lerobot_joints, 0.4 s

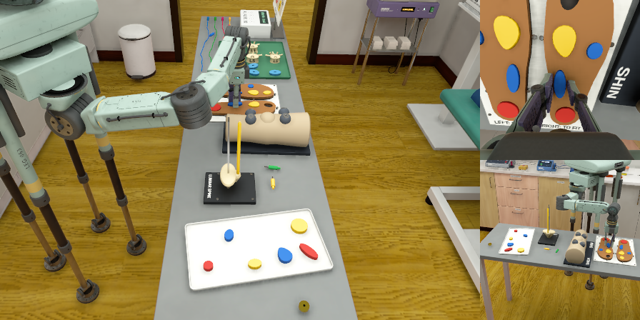R joints -20 101 -84 90 101 -96 70, 448 502 39, 0 0 -100, 66 -75 0, 26. Torso joints 532. Base. Camera 1092 -448 798, -40 62 -68, 83 56 3
{"j1.pos": -20.4, "j2.pos": 101.1, "j3.pos": -84.5, "j4.pos": 89.6, "j5.pos": 101.1, "j6.pos": -95.5, "j7.pos": 69.7, "grip.pos": 22, "t1.pos": 532.0, "forward.pos": 0.0, "left.pos": 0.0, "turn_left.pos": 0.0}

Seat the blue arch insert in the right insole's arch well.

{"j1.pos": -20.5, "j2.pos": 102.1, "j3.pos": -84.1, "j4.pos": 89.1, "j5.pos": 102.1, "j6.pos": -95.9, "j7.pos": 69.5, "grip.pos": 10, "t1.pos": 533.2, "forward.pos": 0.0, "left.pos": -0.1, "turn_left.pos": 0.0}
